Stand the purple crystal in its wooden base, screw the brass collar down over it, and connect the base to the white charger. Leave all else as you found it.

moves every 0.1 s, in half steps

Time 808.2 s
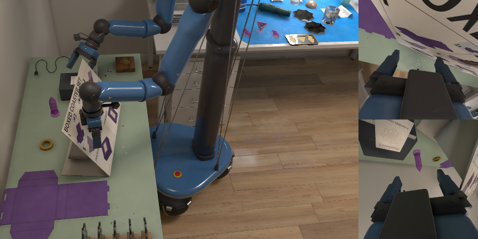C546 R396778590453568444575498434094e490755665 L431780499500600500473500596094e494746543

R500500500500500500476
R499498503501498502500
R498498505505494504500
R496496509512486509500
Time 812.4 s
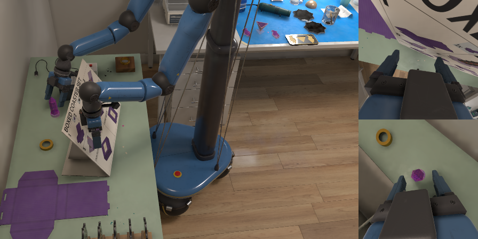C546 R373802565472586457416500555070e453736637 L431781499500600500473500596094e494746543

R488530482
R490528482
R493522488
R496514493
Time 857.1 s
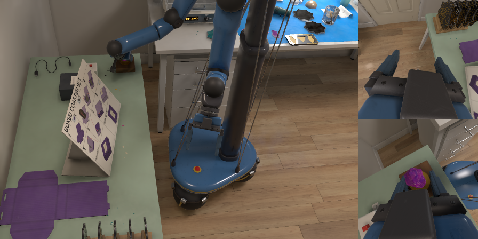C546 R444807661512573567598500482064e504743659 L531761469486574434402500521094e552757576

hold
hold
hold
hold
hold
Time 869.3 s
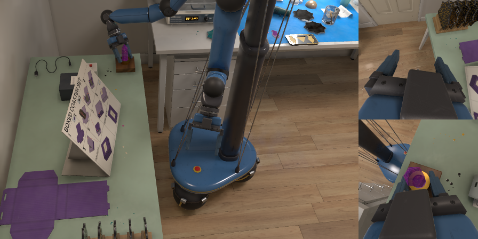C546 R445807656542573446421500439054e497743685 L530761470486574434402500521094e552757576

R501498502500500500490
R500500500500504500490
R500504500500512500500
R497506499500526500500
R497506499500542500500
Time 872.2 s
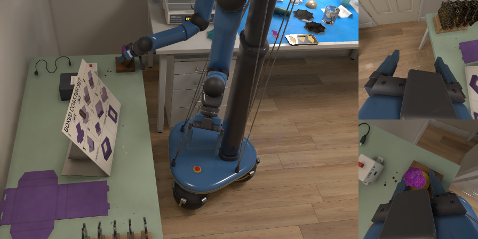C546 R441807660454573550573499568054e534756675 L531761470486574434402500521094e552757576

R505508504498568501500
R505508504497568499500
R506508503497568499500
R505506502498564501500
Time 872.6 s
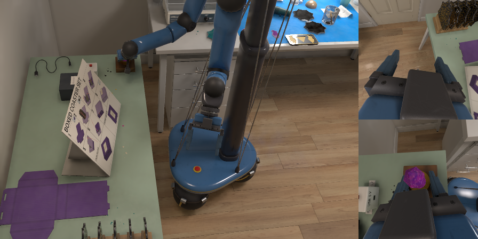C546 R443807661485573567597500523054e517750664 L531761469486574434402500521094e552757576

R505506502498562501500
R505506502498552501500
R503506501500536500500
R503506501500520500500
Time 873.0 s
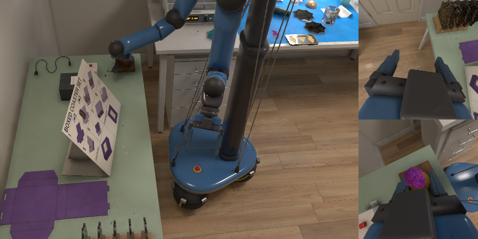C546 R444808661511573568599500485054e504743659 L531761469486574434402500521094e552757576

R500504500
R500504500497502499514
R500500500
hold
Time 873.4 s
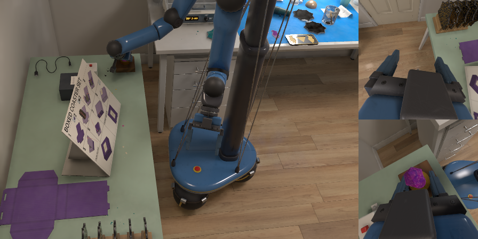C546 R444808661513573567598500481057e503743659 L531761470486574434402500521094e552757576

hold
hold
hold
hold
hold
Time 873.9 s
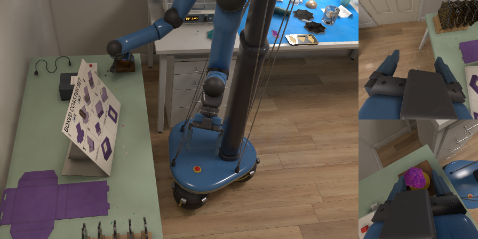C546 R444808661513573567598499481068e503743659 L531761470486574434402500521094e552757576

R499498503501486502500
R497498504501470502500
R496500502500448500500
R495500498500428500500
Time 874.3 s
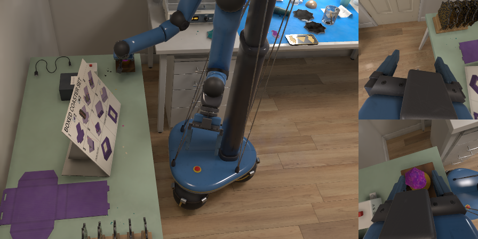C546 R443807661492573567599500512068e512748662 L530761469486574434402500521094e552757576

R495500498501416502500
R495498498501412502500
R494500497500410500500
R493500495500410500500
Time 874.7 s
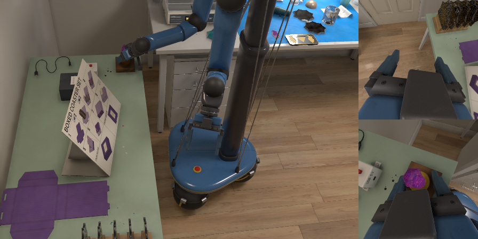C546 R441807660452574547570500571068e534756674 L531761470486574434402500521094e552757576

R493502495501410502500
R496502493500412500500
R499500494500422500500
R499500494501432502500
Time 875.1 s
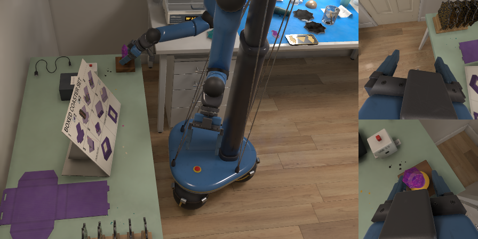C546 R441807659433574510515500599068e551756685 L531761470486574434402500521094e552757576

R499502494501438502500
R500500496500440500500
R500498496500442500500
R500500496500444500500
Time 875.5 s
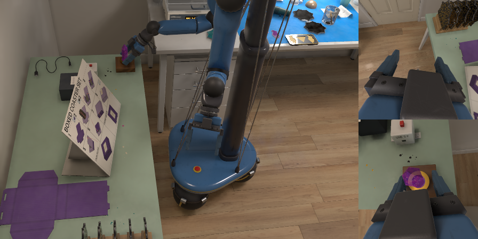C546 R441807658435573480470500595068e557756685 L531761470486574434402500521094e552757576

R502502495500440500500
R503500494501436502500
R503500494501432502500
R503500494500422500500
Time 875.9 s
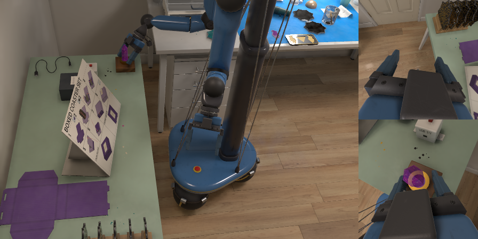C546 R441808657453573451428500569068e551757682 L531761470486574434402500521094e552757576

R506498494500414500500
R507500496502410499500
R507500496502408499500
R508500498502408499500
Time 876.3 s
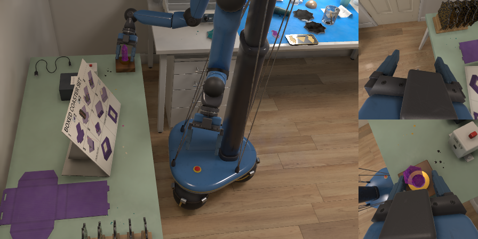C546 R443807656494573432400499508068e528755685 L530761470486574434402500521094e552757576

R511500499502410499500
R510500501502414499500
R508498502502422499500
R505498502502442499500
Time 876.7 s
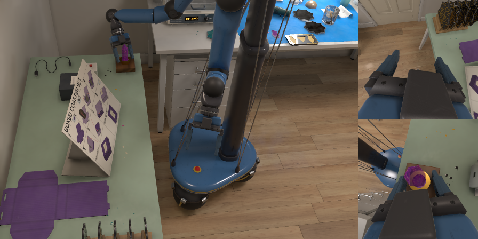C546 R445807656535573441414499449068e504747686 L530761470486574434402500521094e552757576

R504498503502462499460
R503498501500482500460
R500500500500496500460
R501500502
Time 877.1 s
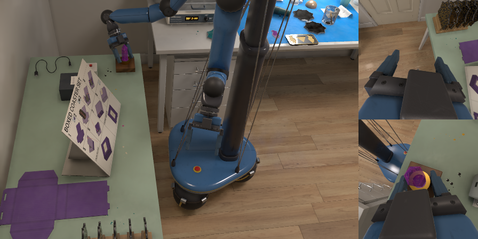C546 R445807656542573446421500439055e497743685 L531761470486574434402500521094e552757576

R500500500501500502460
R500500500501500502490
R500500500500502500490
R500504500500512500490
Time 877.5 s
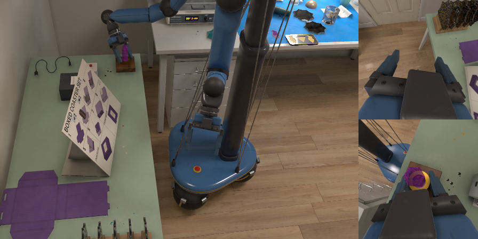C546 R445807656541573446420500440054e498743685 L531761470486574434402500521094e552757576

R497506499500524500500
R496506497500542500500
R495506498500558500500
R495506498500566500500
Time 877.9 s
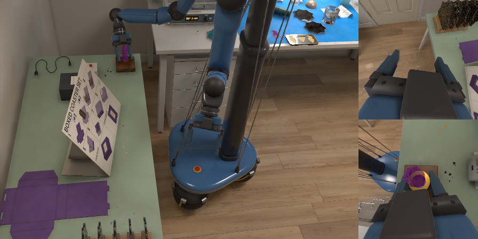C546 R444807656520573435404500471054e508749686 L531761470486574434402500521094e552757576

R493506499500568500500
R493506499500570500500
R493506499500570500500
R492506502500570500500
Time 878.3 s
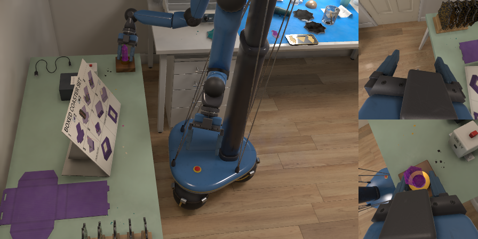C546 R443807656484573434403500523054e528755685 L531761470486574434402500521094e552757576

R492506502500570500500
R493506504500572500500
R493508504500572500500
R494508506500570500500
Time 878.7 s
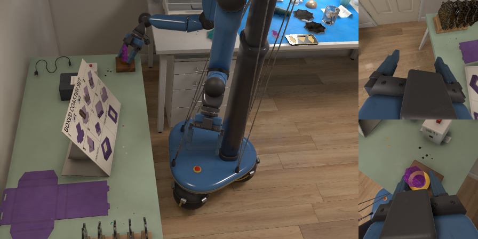C546 R442808657451573452429499570054e547757682 L531761469486574434402500521094e552757576

R494508506499568498500
R494508506499564498500
R497508506499560498500
R497508506499558498500
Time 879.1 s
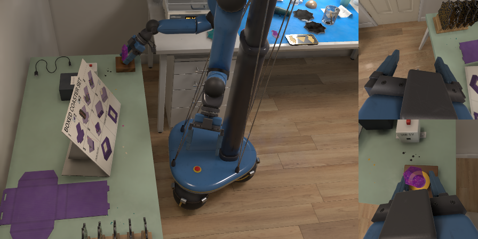C546 R441808658435573480470500595054e557756684 L531761469486574434402500521094e552757576

R497508506499556498500
R498508505499556498500
R498508505499560498500
R499508507497564499500
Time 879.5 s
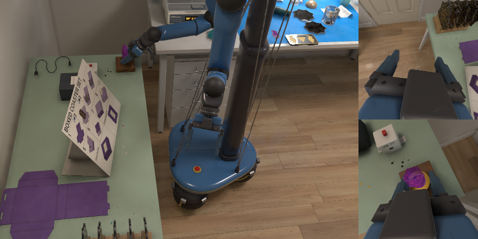C546 R441808659433573510514499599054e554756686 L531761470486574434402500521094e552757576

R499508507498568501500
R499508507498570501500
R502508508498570501500
R502508508497570499500
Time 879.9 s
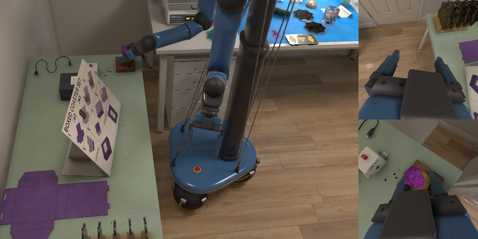C546 R441808660446572543562500578054e541757680 L531761469486574434402500521094e552757576

R504508507497570499500
R503508505498570501500
R505508504498570501500
R505508504497570499500
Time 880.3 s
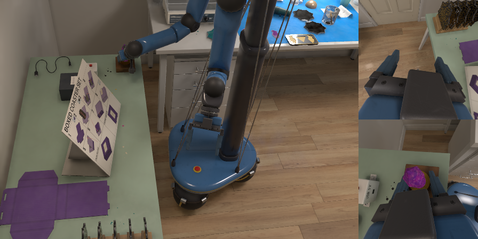C546 R442808661476572564594500535054e524753668 L531761470486574434402500521094e552757576

R505508504497568499500
R504506503498562501500
R504504503498546501500
R503504501499530503500
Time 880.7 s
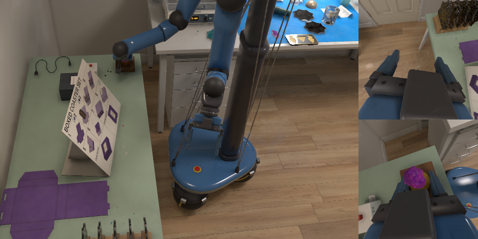C546 R443808661502573568600500497054e510746661 L531761469486574434402500521094e552757576

hold
R500500500498506501514
R500498500
R501496502500504500500
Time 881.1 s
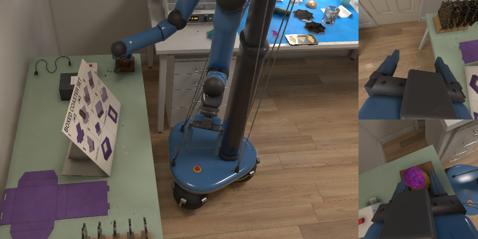C546 R443808661504573568600500494054e508746660 L530761470486574434402500521094e552757576

hold
hold
hold
hold
hold
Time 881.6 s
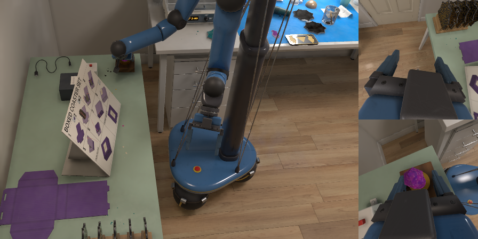C546 R443808661505573568600500493068e508745660 L531761470486574434402500521094e552757576

R499496494
R499490485
R500482475
R500476466
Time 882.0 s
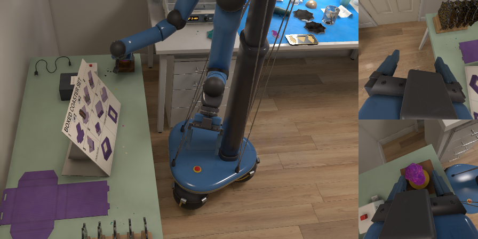C546 R443805658505573568600500493068e507745659 L530761470486574434402500521094e552757576

R493472458498496496500
R489470454495492491472
R484474458490486482500
R480482468487478473500
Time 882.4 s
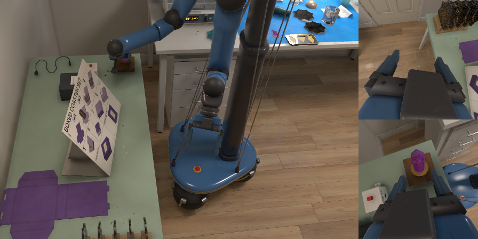C546 R441799649506575566600493499068e503741654 L531761469486574434402500521094e552757576

R472490479481468465500
R467496489475460459500
R465500494473456458500
R466502496471452459500
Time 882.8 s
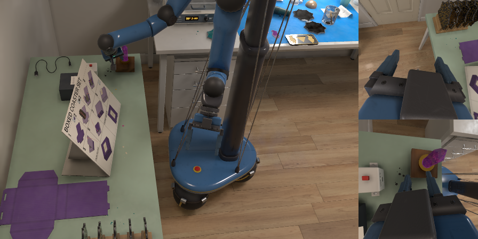C546 R434798645512583555589467531040e495735653 L531761470486574434402500521094e552757576

R466502496471450459500
R464502497470450462500
R464500497468448465500
R469500501467446468500
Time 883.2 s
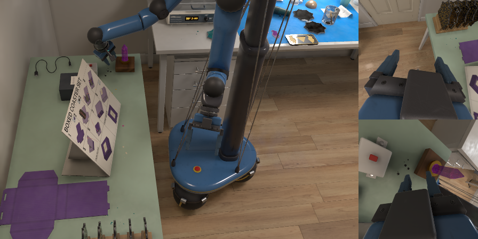C546 R426799644519589541557456569040e485728654 L530761470486574434402500521094e552757576

R473502510464444472500
R480504518464444476500
R487504530465442482500
R492504541464440488500
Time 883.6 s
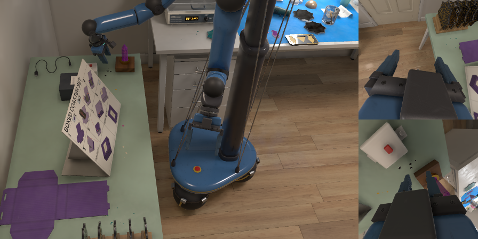C546 R422800648522594525513471595040e482727660 L530761470486574434402500521094e552757576

R498504547464440492500
R500504550466440496500
R501506552466438500500
R500506550467436502500
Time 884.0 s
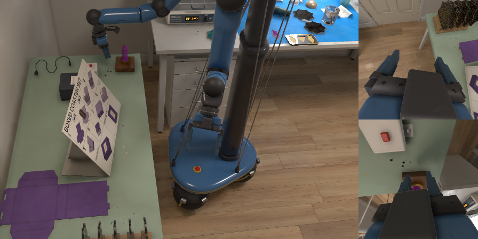C546 R421801659518598508467498594040e489736671 L531761470486574434402500521094e552757576

R500504550468436504500
R500504550469438505500
R500504550469438510500
R500504550471436513500
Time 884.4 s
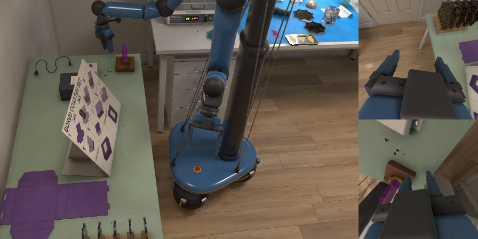C546 R421802670513599491427516566040e493740680 L530761470486574434402500521094e552757576

R500502550470436516500
R502502549471438518500
R502502549473440521500
R500502546476444522500
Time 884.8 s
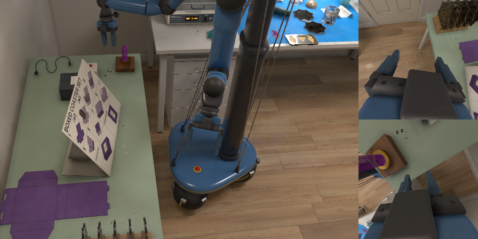C546 R421802681508596474403514521040e496742688 L531761470486574434402500521094e552757576

R499502539481452519500
R499502532484462518500
R500500521489474513500
R499500512493484508500
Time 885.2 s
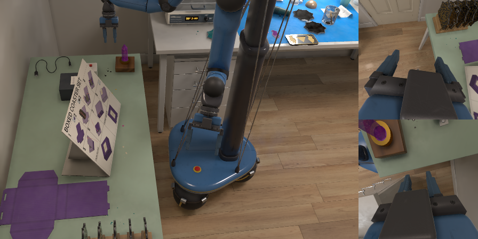C546 R421803688505593464400501491040e496741693 L530761470486574434402500521094e552757576

R501500506497492504500
hold
R500498500
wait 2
B503500501
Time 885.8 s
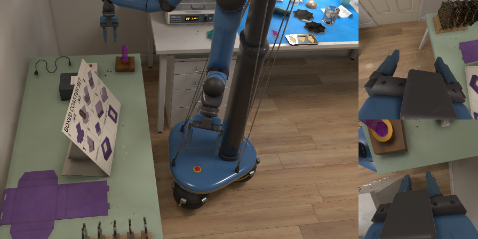C546 R421803689505593463401500487040e496741694 L530761470486574434402500521094e552757576

B509501504
B516502507
B521502509
B526502511
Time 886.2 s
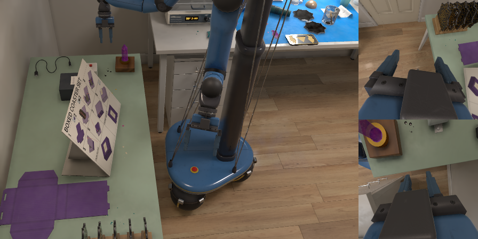C546 R414802685505593463401499485040e489741691 L528761468487574434402500519094e547757575

B531503513
B534503515
B535503516
B536504516
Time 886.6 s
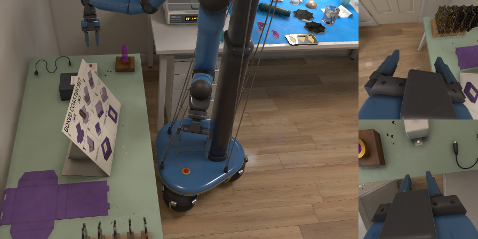C546 R397803676507593463402500481040e471741685 L520761464491574434401500514094e535757572

B536504515
B534503515
B531503514
B527503512
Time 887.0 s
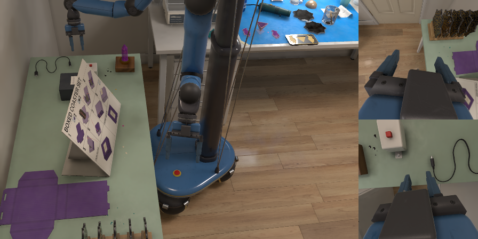C546 R380803665509593463403500476040e454741678 L512761459494574433400500510094e523757568

B522502510
B517501508
B511501505
hold
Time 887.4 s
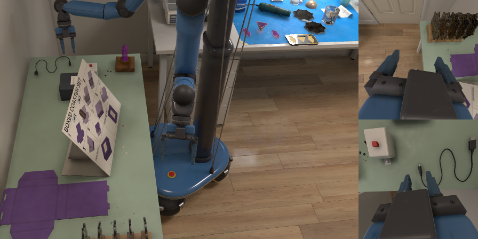C546 R371803660510593464403500474040e445741674 L509761457495574433400500507094e516757565

hold
hold
hold
hold
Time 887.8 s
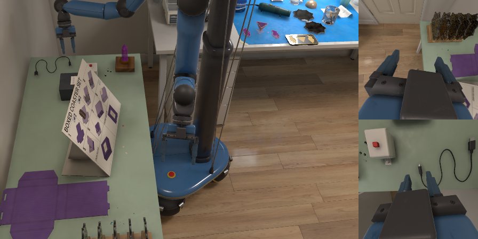C546 R372802660509593464403500474040e445741674 L510761457495574433400500507094e517757565

hold
hold
hold
hold
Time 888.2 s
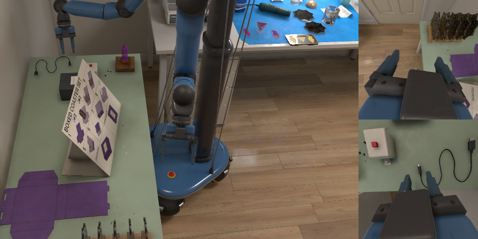C546 R371803660510593464403500474040e445741674 L509761457495574433400500507094e516757565

R502504499
R501512497
R499522494
R498530492
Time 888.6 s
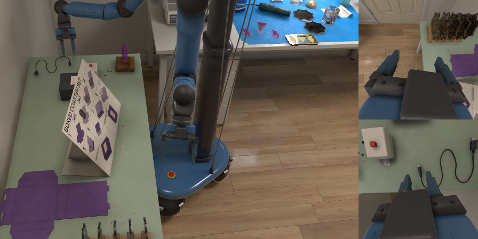C546 R371805659510593464403500474040e445741674 L509761457495574433400500507094e516757565

R500538491500498500500
R500540491
R499534494
R498526496
